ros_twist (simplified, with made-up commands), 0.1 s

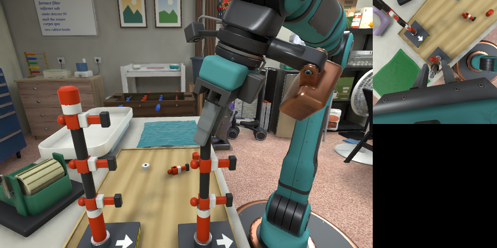R 479 228 291, 24 -22 -95, -66 -75 0, 32. Camera 572 512 417, -19 -92 -35, -98 20 -1

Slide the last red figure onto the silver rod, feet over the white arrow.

twist: {linear: {x: -0.023, y: 0.018, z: 0.014}, angular: {x: 0.00, y: 0.00, z: 0.00}}
gripper: {position: 0.032}
